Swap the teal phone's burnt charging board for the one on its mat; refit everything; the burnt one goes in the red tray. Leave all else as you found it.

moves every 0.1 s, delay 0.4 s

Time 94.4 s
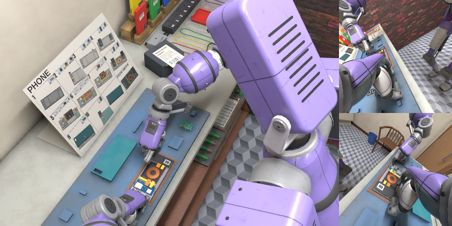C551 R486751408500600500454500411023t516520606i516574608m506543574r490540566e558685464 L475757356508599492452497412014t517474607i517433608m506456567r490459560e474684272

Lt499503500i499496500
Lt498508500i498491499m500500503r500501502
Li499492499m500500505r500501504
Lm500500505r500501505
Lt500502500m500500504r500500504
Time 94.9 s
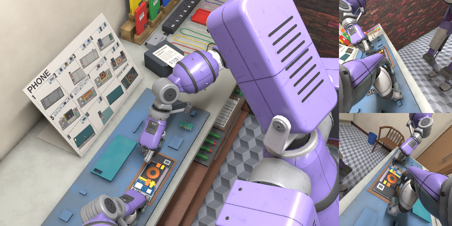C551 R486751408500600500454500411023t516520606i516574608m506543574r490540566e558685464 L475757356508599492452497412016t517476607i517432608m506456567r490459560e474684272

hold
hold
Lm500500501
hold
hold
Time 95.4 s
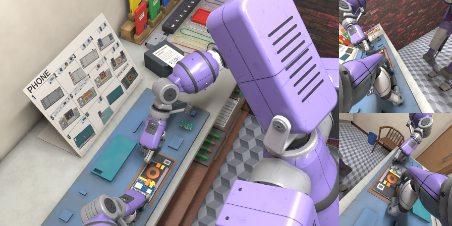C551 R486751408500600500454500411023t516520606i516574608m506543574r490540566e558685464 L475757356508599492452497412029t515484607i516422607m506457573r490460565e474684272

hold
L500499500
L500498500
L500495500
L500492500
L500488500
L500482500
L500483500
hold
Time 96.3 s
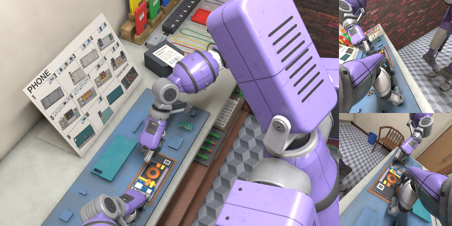C551 R486751408500600500454500411023t516520606i516574608m506543574r490540566e558685464 L475756356508599492452497412030t515484607i516422607m506457574r490460565e474684272

hold
hold
Lt505499502i500497502m500500501
Lt527485504i500481507m499501515r500501507
Lt547465497i502456503m498471545r498492534
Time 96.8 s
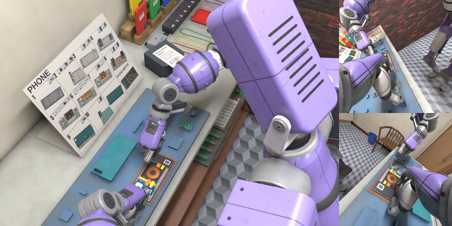C551 R486751408500600500454500411023t516520606i516574608m506543574r490540566e558685464 L476749356508599492452497412030t515484607i516422607m506457574r490460566e474681271

Lt549445483i508446493m497419544r495451554
Lt527436469i508456485m499397516r492407533
Lt500443467i508478487m500420488r492407502
Lt485463477i505492493r498442481
Lt491486491i503499499m501493494
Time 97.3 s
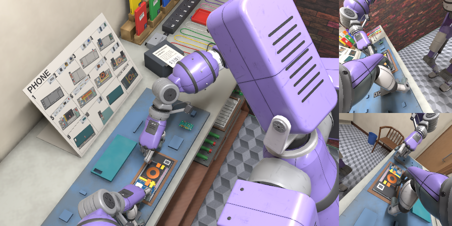C551 R486751408500600500454500411023t516520606i516574608m506543574r490540566e558685464 L475749356508599492452497412030t551464610i516391614m505448606r490459586e474682271

Lt492501505i502507507m500525514r502505504
Lt491511514i502515513m500580512r504554518
Lt482517518i502525518m501603473r507596493
Lt477518514i502520513m501579445r507590453
Lt481512508i501513508m501532448r505550442
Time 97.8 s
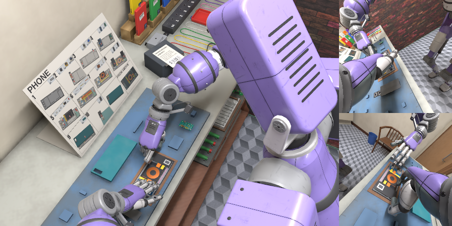C551 R486751408500600500454500411023t516520606i516574608m506543574r490540566e558685464 L475749356508599492452497412028t561399574i527359599m504353609r482360603e474682271

Lt488507504i500508504r502511463
Lt496502500i500506503m500500493
Lt499502499m500499494r500499494
L499500507501500501500t500502499i500502501
L497501518501499503500
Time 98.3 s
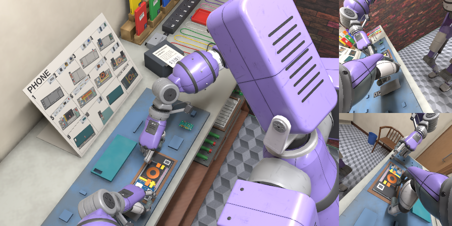C551 R486751408500600500454500411023t516520606i516574608m506543574r490540566e558685464 L475749356508599492452497412000t535419594i529385619m505461571r490463568e474682271

L496502529502499504500e489502522
L494503539503499506500
L494503537503499506500
L497502525502499504500
L499503511
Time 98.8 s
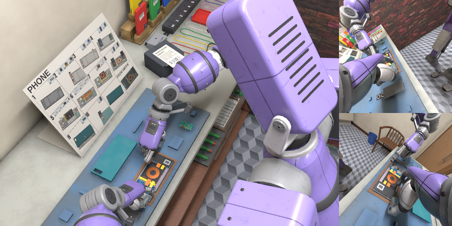C551 R486751408500600500454500411023t516520606i516574608m506543574r490540566e558685464 L475750360506600493453497412000t533422594i529390621m505460564r490462559e472682274

L500505503500500501500
L500507500
L499508500
L500507500
L500509500
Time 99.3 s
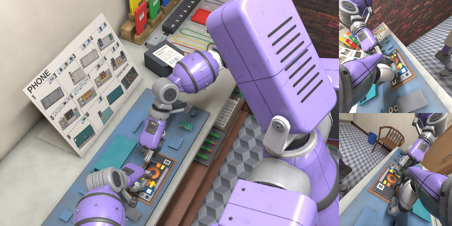C551 R486751408500600500454500411023t516520606i516574608m506543574r490540566e558685464 L472751375499600497454497411000t533422594i529390621m505460564r490462559e468684285

L500510499499500501500i499500500
hold
Li498501500
L501508500i497502501
hold
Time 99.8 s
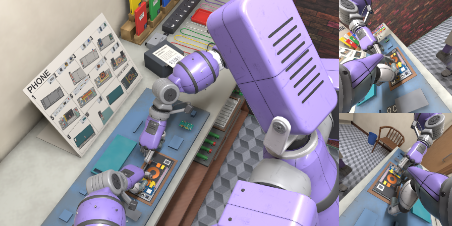C551 R486751408500600500454500411023t516520606i516574608m506543574r490540566e558685464 L472753375499600498454498411000t533422594i530390621m505460564r490462559e468686285

hold
hold
R499500502
Li497502501
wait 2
R498506501
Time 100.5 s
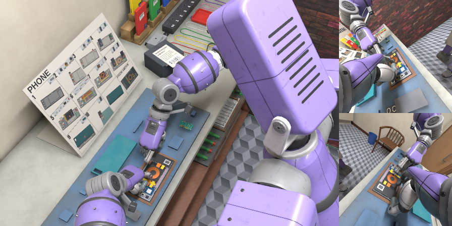C551 R486751408500600500454500411023t516520606i516574608m506543574r490540566e558685464 L472754375500600500454500411000t533422594i529390621m505460564r490462559e469686285

R497511501 Li497502501
R498511500
R499508501
R500507501
R500506501
R499504501 Li497502501
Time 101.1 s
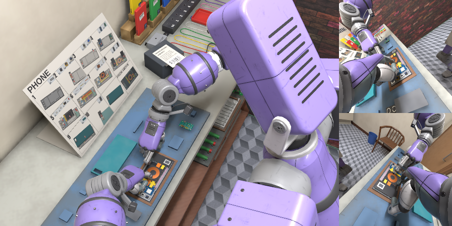C551 R486753408500600500454500411023t516520606i516574608m506543574r490540566e557687463 L472754375500600500454500411000t533422594i529390621m505460564r490462559e469686285

R499502501
hold
hold
Ri500500501
hold
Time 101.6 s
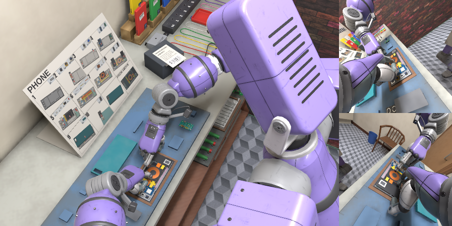C551 R486757408500600500454500411023t516520606i517574607m506543574r490540566e557688462 L472754375500600500454500411000t533422594i529390621m505460564r490462559e469686285

L500509500
hold
Li496503501
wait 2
R500502501t500503500i500497500
R501502501t500505500i500495500
hold
Ri501495500 Li497503502
Rt501502500i501495500
hold
R499499501t501502500i500501500 Li497502501
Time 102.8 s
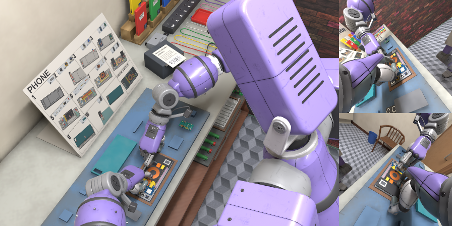C551 R486757408500600500454500411018t517523606i517570607m506543574r490540566e557689463 L473754375500600500454501411000t533422594i528390621m505460564r490462559e469686285

R500498502t500503500 Li497501501
R500498502t500503500
R499497501t500504500 Li497501500
Rt500502499i500496499 Li497502501
R499499501t501509496i502489496m500500497r500500498 Li498502500
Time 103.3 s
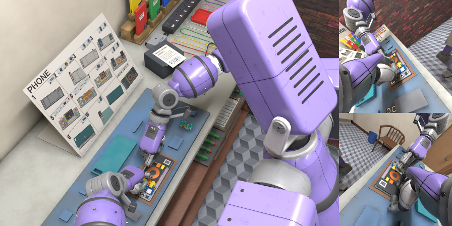C551 R486757408500600500454500411014t517526607i517568608m506543574r490540566e557688463 L473754375501600501454501411000t533422594i529390622m505460564r490462559e469686285

Rt500499500i500498500m500501500r500501500 Li498501500
Rt500501501i500496501m500500501
Ri500498503m500500502r500500501 Li497503501
Rt500502501i500496501
Rt500503500i501495500
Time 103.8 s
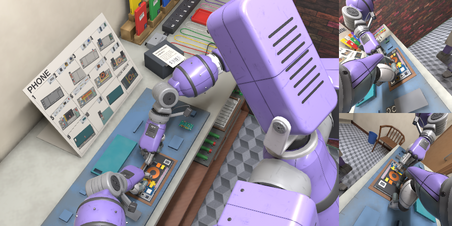C551 R486756408500600500454500411005t518533605i518562606m506543573r490540565e558688463 L472754375500600500454501411000t533422594i529389621m505460564r490462559e469686285

Rt500504500i501495500
Ri501495500
Ri500495500 Li497504501
R500499500t500502500i500495500e499496500
R500498500t500502500e499495501
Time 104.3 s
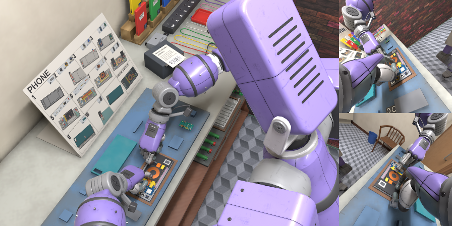C551 R486756408500600500454500411002t518534607i518559608m506543574r490540566e558688463 L472754375500600500454501411000t533422594i529389621m505460564r490462559e469686285

R499495500t500503500 Li498505502
R500494501t500504499
R499492501t500505499
R499494501t500503498i501496498
R499496500t501506496i502493495m500500497r500500497 Li497505503
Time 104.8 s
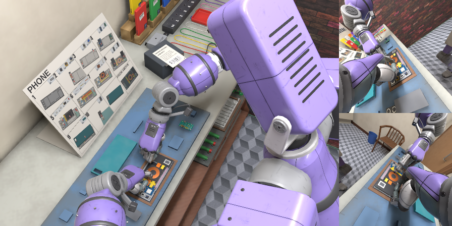C551 R486755408500600500454500411000t518537607i519552608m506543574r490540566e557687463 L473754375500600500454501411000t533422594i529390621m505460564r490462559e469686285

Rt500501499i500496498 Li497506503
Rm500500497r500500497 Li497505503
R500501501i499498499m500500497r500500497
Rm500500497 Li497504502
Rt500502499r500501498 Li497506502
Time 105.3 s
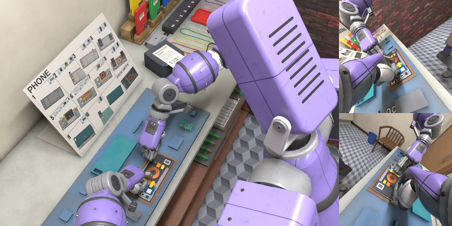C551 R486751408500600500454500411000t518540606i521551608m506543573r490540565e558685464 L473754375500600500454501411000t533422594i529390621m505460564r490462559e469686285

Rm500500498
R499501501t500498500i500503500m500501500r500501500
R499502501499500500500t499489501i498513501m500500503r500500503 Li497505501
Rt499482500i497521500m500500506r500499505
R499502501499500501500t499483501i497520499r500499505 Li498503501
R499502501t500489501i498512499 Li498504501
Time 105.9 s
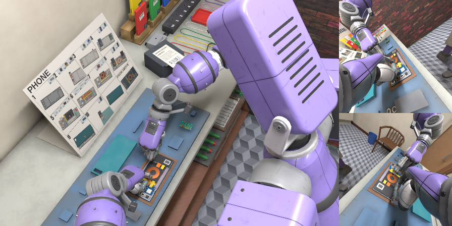C551 R486752408500600500454500411000t517540606i520551608m507543569r490541561e558685464 L473754375500600501454501411000t533422594i529390622m505460564r490462559e469686285

R499502500t500496500
R499502500499500500500t500499499
Li497505502
hold
R499500501 Li497506502
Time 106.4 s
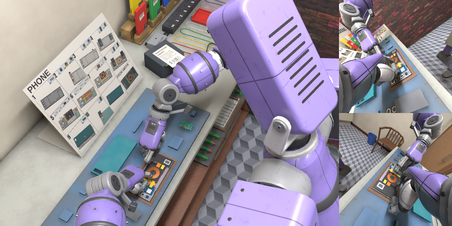C551 R486752408499600499454498411022t516521607i517573608m507544574r490540566e558686464 L473754375500600500454501411000t533422594i529390621m505460564r490462559e469686285

Li497505502
hold
Li497506502
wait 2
R500503501 Li497506503
R500505500
R500507500
R499508501
R499508501
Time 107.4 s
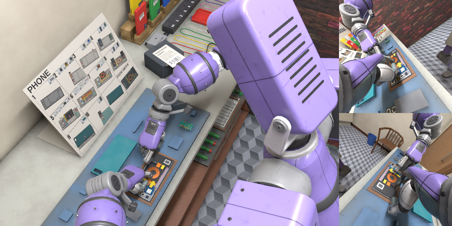C551 R486753408499600498454498411023t516520606i516574608m507544574r490540566e558686463 L473754375500600500454501411000t533422594i529390621m505460564r490462559e469686285

R499506501
R500504501 Li498505502
R500503501
hold
Li498504501
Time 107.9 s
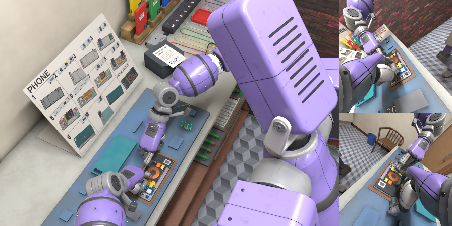C551 R486756408499600498454498411023t516520606i516574608m507544574r490540566e558688463 L473754375500600501454501411000t533422594i529390622m505460564r490462559e469686285

hold
Ri500499500
Rt500502500i500498500 Li497505502
Rt501505500i501495500
hold
R500501500i501495500
Rt500502500i500495500
hold
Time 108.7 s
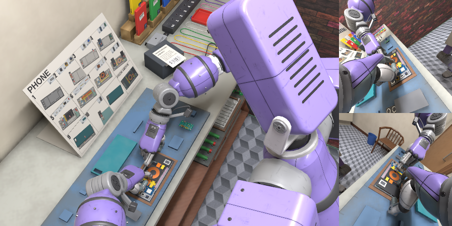C551 R486757408499600498454497411023t516521606i516574607m507544574r490540566e558689463 L473754375500600500454501411000t533422594i529390621m505460564r490462559e469686285

Rt500502500i500501500
Rt500500499i500499500
Rt500502499i501496499m500500499r500500499
R499501501i501495499m500500498r500500498
Rm500500497r500500497
Rt500503500i500495499
Rt500503499 Li498506501
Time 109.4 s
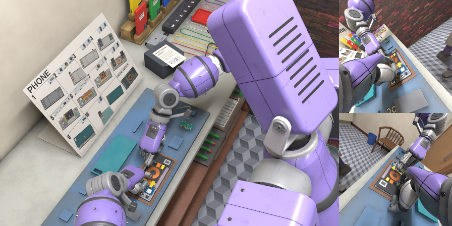C551 R486757408499600498454498411014t517526606i517568607m507544574r490540566e558689463 L473754375500600500454501411000t533422594i529390621m505460564r490462559e469686285

R500500501
R499499502
R499498501 Li497507502
R499497501
hold
R499496502
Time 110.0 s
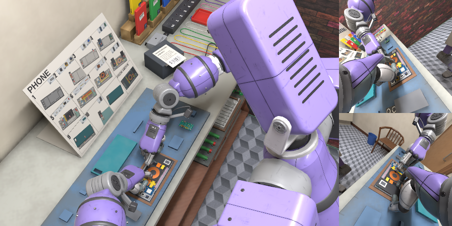C551 R486757408499600498454498411014t517527606i517567608m507544571r490540563e558689463 L473754375500600500454501411000t533422594i529390621m505460564r490462559e469686285

Li497507503
hold
hold
Li497507503
hold
R500501500
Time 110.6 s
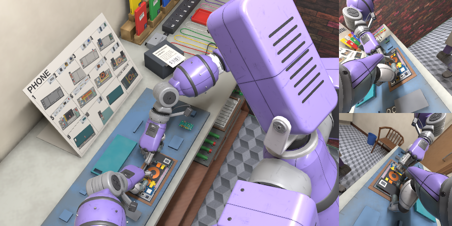C551 R486756408499600498454498411013t517527606i517567608m507544571r490540563e558688463 L473754375500600500454500411000t533422594i529390620m505460564r490462559e469686285

R500501499 Li498506503
hold
R499501500
Li498505502
Li497504502
Rm500500499
R500499501t500502499
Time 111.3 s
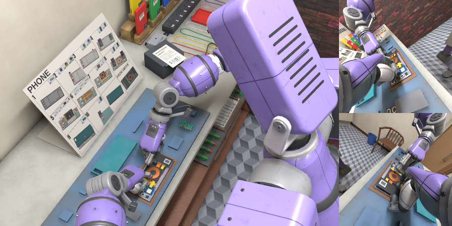C551 R486756408499600498454498411013t517527606i517567608m507544571r490540563e558688463 L473754375500600501454501411000t533422594i529390622m505460564r490462559e469686285

R500496501r500501499
R499494501m500500499
R499493501 Li498505501
R499493501m500500499r500500499
R499495501m500500499 Li498504501
Rr500500499 Li498504501
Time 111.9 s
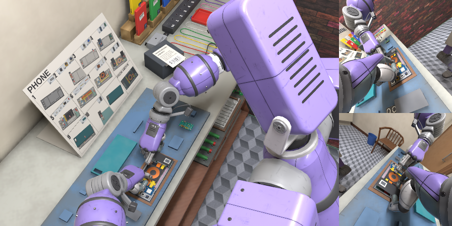C551 R486755408499600498454498411013t517527606i517567608m507544570r490541563e558688463 L473754375500600500454501411000t533422594i529390622m505460564r490462559e469686285

R500500500m500500499r500500499 Li497505501
R500500500
Rm500500499r500500499
Li497506502
Li497507502
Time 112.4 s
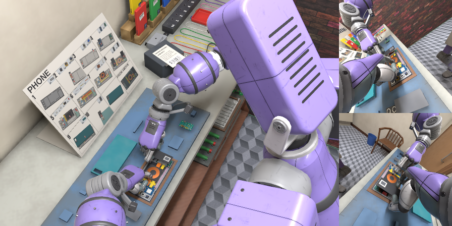C551 R486752408499600498454498411013t517527606i517567608m507544569r490541561e558687464 L473754375500600500454501411000t533422594i529390621m505460564r490462559e469686285

R501500504 L499505499
R506498512499499499500 L499496499i498508502
R511497521498499497500e513494506 L497490496
R516498529498500496500e518493507 L492490490i500504502
R518502531498500496500e519497506 L487495484i501498500
R516509528498500496500e516501504 L482499477i502495499
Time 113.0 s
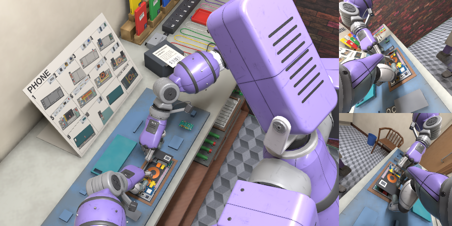C551 R486752409499600498454498411013t517527606i517567608m507544568r490541560e559686464 L473754375500600500454500411000t533422594i528390621m505460564r490462559e469686285

R512512521498500497500e510503502 L482502476i502494498
R507509513 L487502484
R504508508500500499500 L493502492
R502507503 L498503497i500499500
R500506500 L500504499
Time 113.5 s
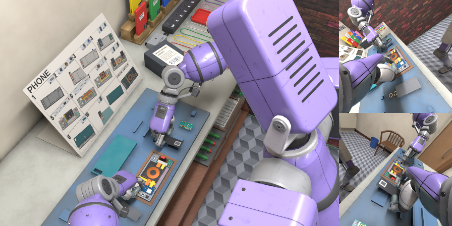C551 R495753424506600494454497411013t517527606i517567608m507544568r490541560e568685467 L466750367498600497454497411000t533422594i528394622m505460564r490462559e470683280

R499505500
R500504500
hold
hold
R500501500
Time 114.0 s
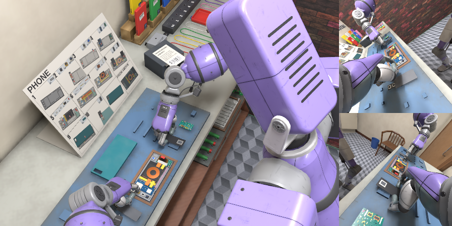C551 R497757426507600493455497411013t517527606i517567608m507544568r490541560e569686467 L463752363498600497454496411000t533422594i529390621m505460564r490462559e471683277

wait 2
Rt500501499i501497498 L500501500
Rt500501500i500499500 L500503500
Rt500499500i500501500 L500505500
Rt500498500i500502500 L500505500
Rt500497500i500503500 L500505500
Rt499496500i499504500 L500506500
R500499500t499492501i499508500m500500503r500499503
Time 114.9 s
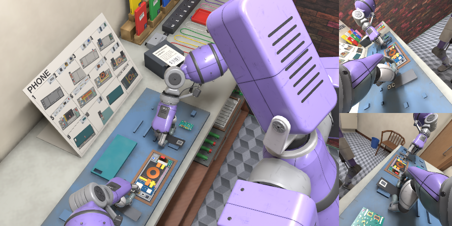C551 R496757426507600493454497411014t517527606i517567608m507544568r490541560e569687467 L463752363498600497454496411000t533422594i529390621m505460564r490462559e471683277

R500497500t498489505i498511503m500500505r500499504
R499494500t499491504r500499504
R499491499m500500503r500500503
R496487492m500500502 Li499501501
R491486483501500501500
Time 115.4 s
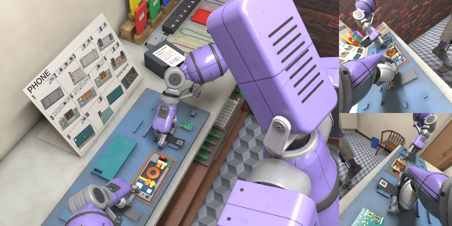C551 R497757426507600493455497411021t517522606i517572608m507544568r490541561e569687467 L463753363499600498454498411000t533422594i529390621m505460564r490462559e471684277

R486489470502500502500r500500501
R482494462502500502500e477498494
R480497459502500503500e472499491
R481500460503500503500e472502489
R484502462502500502500e473503488
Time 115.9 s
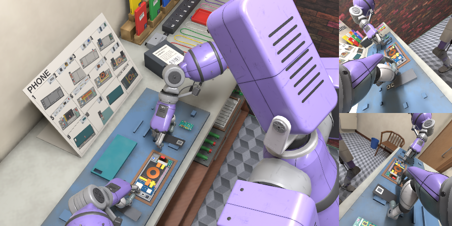C551 R495752422506600494455497411034t516513610i515581611m507543574r490540565e568685467 L463753364499600499454499411000t533422594i529390622m505460564r490462559e471684277

R486503470501500502500
R490503479501500502500
R494503488 Li499500500
R497502495
hold
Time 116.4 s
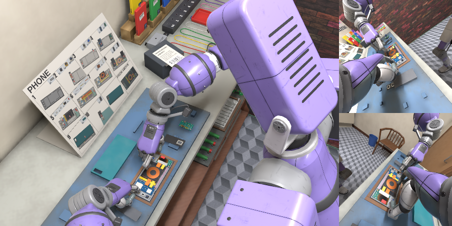C551 R486750403502600498455500411034t516513610i515581611m507544574r490540566e553685462 L463753364499600499454499411000t533422594i529390622m505460564r490462559e471684277

Li499501500
hold
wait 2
R500506500
R501511500
R501510500
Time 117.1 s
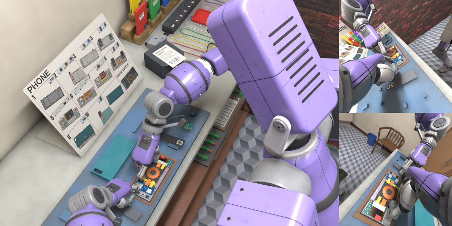C551 R482752395500600499454500411034t516513610i515581611m507544574r490540566e549687459 L463753364499600499454499411000t533422594i529390621m505460564r490462559e471684277

R500508501
R499506501501500500500
R499505500
R500506500t499500500
R500506501 Li499501501
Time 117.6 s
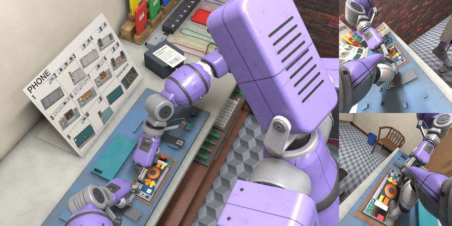C551 R482755394500600499455500411034t516513610i515581611m507544574r490540566e549688458 L463753364499600499454499411000t533422594i529390621m505460564r490462559e471684277

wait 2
R500506501t501505497i501495497
hold
Rt501505498
Rt500504499i500497500
Rt500505499i501495499m500500499r500500499
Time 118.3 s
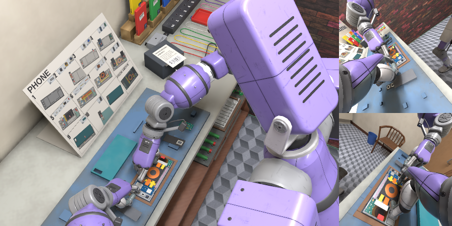C551 R482756394500600500455500411034t516513610i515580610m507544574r490540566e548689458 L464753363499600499454499411000t533422594i529390622m505460564r490462559e471684277

Rt501511498i502490497m500500497r500500497 Li499502500
Rt501515496i502485495
Rm500500497r500500497
Ri502484495m500500497r500500497 Li499502501
R501503500m500500497 Li499503501
Rm500500497r500500497 Li499503502
hold
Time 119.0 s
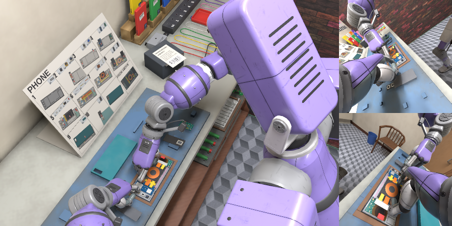C551 R481757395500600500454500411027t516518607i516577607m507544572r490540564e548689458 L464753364499600499454499411000t533422594i529390621m505460564r490462559e471684277

R501503500499501500500m500500497r500501497
R501503500498501501500 Li499502501
R500502500497500501500
R500502500496500501500m500501497r500501498
R500502501497500501500t500512497i502487496
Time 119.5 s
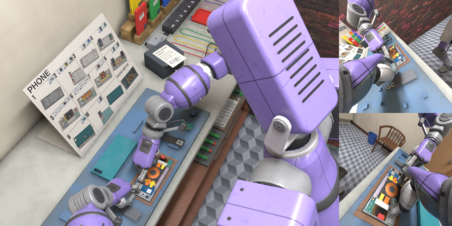C551 R482757395500600500455500411027t516518607i516577608m507544568r490540560e548689458 L464753364499600499454499411000t533422594i529390621m505460564r490462559e471684277

hold
R500503500r499501499
hold
Li499502500
R500503500499500500500
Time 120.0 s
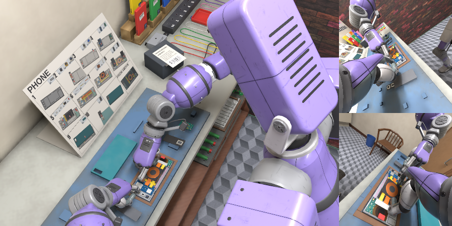C551 R482757395498600495455495411026t517519607i516576608m507545563r490542557e551690458 L464753364499600499454499411000t533422594i529390622m505460564r490462559e471684277

hold
R501502500498500500500
Li499503501
R500503500
R500503500500500500500 Li499502502
hold
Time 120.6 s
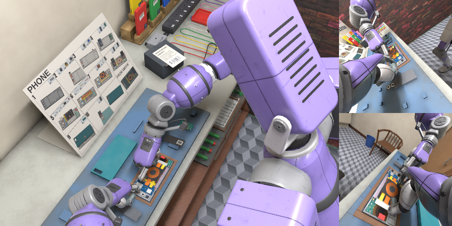C551 R482757395497600495454494411026t517519607i516576608m507545563r489543556e551691459 L464753364499600499454498411000t533422594i529390621m505460564r490462559e471684277

Li499503502
R500502500t500509498i501489497 Li499502501
R500501500t500507498i501491497 Li500501500
R500499500501500499500i501492497
R500497500503500498500t500506499i501493498
